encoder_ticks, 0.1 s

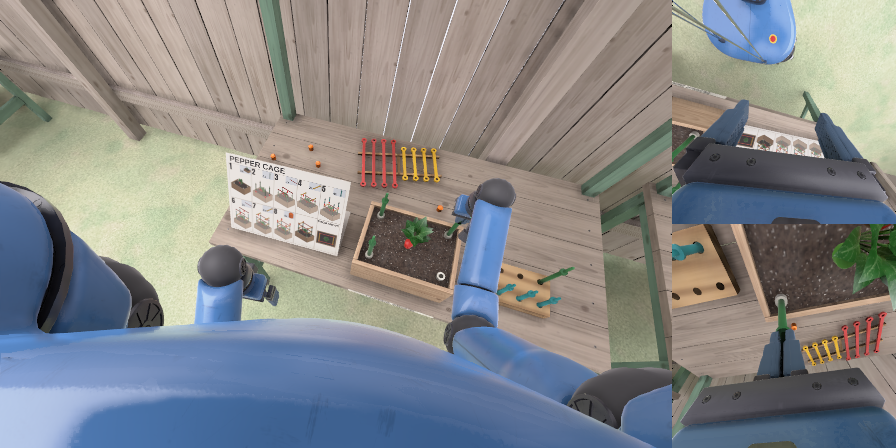R joints 7 11 91 0 -87 0, 559 -276 925, 26 -3 -97, 13 99 0, 8. L joints 10 -35 143 0 -108 -10, 212 238 981, 0 0 -100, 0 100 0, 94. Torso joints 794. Base. Camera 91 12 1699, 43 9 -90, 19 -98 0
2129,2175,3083,2047,1056,2052,8,2159,1646,3680,2048,817,1937,94,794,0,0,2048

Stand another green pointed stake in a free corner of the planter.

2129,2176,3082,2047,1056,2052,24,2159,1646,3680,2048,817,1937,94,794,0,0,2048
